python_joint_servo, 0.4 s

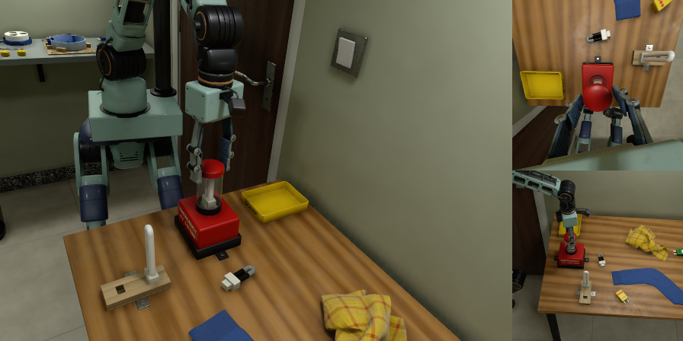R joints -25 25 -14 88 6 67 163, 531 130 191, 0 0 -100, 45 -89 0, 66. Torso joints 270. Camera 1152 -63 597, -77 37 -53, 37 92 11
arm.servo_j([-0.436, 0.443, -0.244, 1.543, 0.110, 1.168, 2.850])
arm.gripper.move(0.066)
torso.move(0.270)

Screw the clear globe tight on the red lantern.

arm.servo_j([-0.408, 0.445, -0.206, 1.537, 0.091, 1.173, 2.664])
